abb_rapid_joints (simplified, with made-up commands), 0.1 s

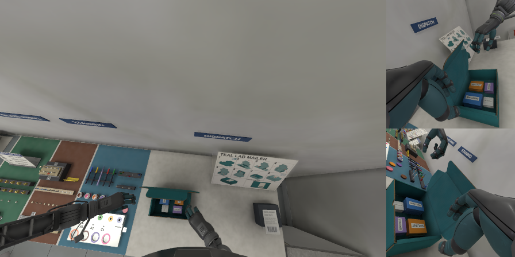R joints -32 39 -66 118 -77 -37 67, 101 -4 177, 36 14 -92, 63 69 35, 54, tips 15 12 124, 24 81 125, 7 81 125, -10 40 66. L joints -18 98 -60 119 21 27 23, 144 314 220, -10 -31 -94, -53 82 -22, 28, tips 15 -25 124, 23 -68 125, 6 -68 125, -10 -40 66. Torso joints 675. Base. Head 0 66. Camera 220 0 966, 41 0 -91, 0 -100 0
T_ROB_R: MoveAbsJ [-32.0,39.0,-66.2,117.6,-77.4,-36.7,66.7], v10, fine, tool0;
T_ROB_R: g_MoveTo 53.8;
T_ROB_R: Set_thumb [15.0,12.2,124.2];
T_ROB_R: Set_index [23.9,81.1,125.5];
T_ROB_R: Set_middle [6.6,80.9,125.1];
T_ROB_R: Set_ring [-9.8,40.4,66.0];
T_ROB_L: MoveAbsJ [-18.2,97.7,-60.2,119.0,20.9,27.3,22.5], v10, fine, tool0;
T_ROB_L: g_MoveTo 28.0;
T_ROB_L: Set_thumb [15.3,-25.3,124.5];
T_ROB_L: Set_index [23.5,-68.4,125.2];
T_ROB_L: Set_middle [6.2,-68.2,125.3];
T_ROB_L: Set_ring [-10.1,-40.3,66.3];
Set_torso [674.8];
Set_base [0.0,0.0,0.0];
Set_head [0.0,65.9];

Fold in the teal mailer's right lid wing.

T_ROB_R: MoveAbsJ [-33.4,42.7,-64.0,119.9,-82.2,-37.7,81.6], v150, fine, tool0;
T_ROB_R: g_MoveTo 54.1;
T_ROB_R: Set_thumb [14.7,11.9,124.2];
T_ROB_R: Set_ring [-9.8,40.3,65.4];
T_ROB_L: MoveAbsJ [-14.3,98.9,-64.4,122.1,35.5,25.4,15.7], v200, fine, tool0;
T_ROB_L: g_MoveTo 28.3;
T_ROB_L: Set_thumb [15.4,-24.8,124.9];
T_ROB_L: Set_index [23.4,-68.2,125.4];
T_ROB_L: Set_middle [6.2,-68.0,125.2];
T_ROB_L: Set_ring [-10.0,-40.3,66.4];
Set_base [0.0,0.1,0.0];
